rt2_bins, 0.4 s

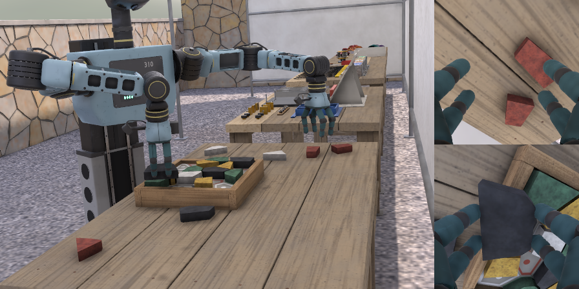R 394 -136 116, -14 7 -99, -82 55 16, 48, tips 19 -31 131, 19 33 131, -19 33 131, -19 -33 131. L 403 516 99, 0 -1 -100, -97 25 0, 70, tips 19 43 131, 19 -43 131, -19 -43 131, -19 43 131. Base. Camera 1558 -927 464, -74 63 -21, 66 75 -7

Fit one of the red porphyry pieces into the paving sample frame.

0 131 162 126 120 138 74 180 128 128 128 128 128 128 128 128 128 128 128 128 132 196 111 127 128 95 93 128 128 128 128 128 128 128 128 128 128 128 128 128 128 128
